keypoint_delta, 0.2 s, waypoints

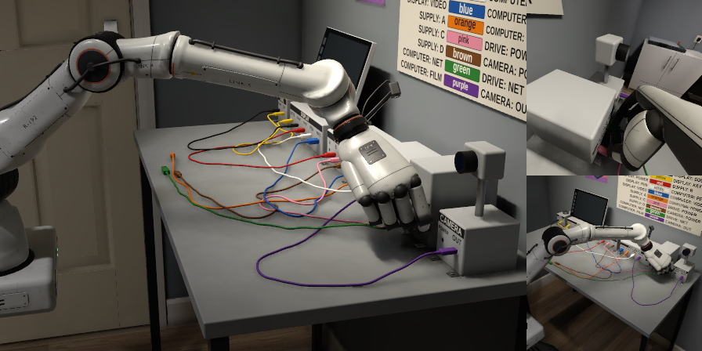R 260 495 1217, 36 92 15, 28 5 -96, 0, tips 20 52 153, 26 83 157, 9 64 89, -15 62 79, -31 59 72. Base. Camera 1327, 0 31 95, 100 1 0

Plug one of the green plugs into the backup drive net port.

R507502506498500501499500501t507518491i504480488m500500500r500500500l501500500 B500500500
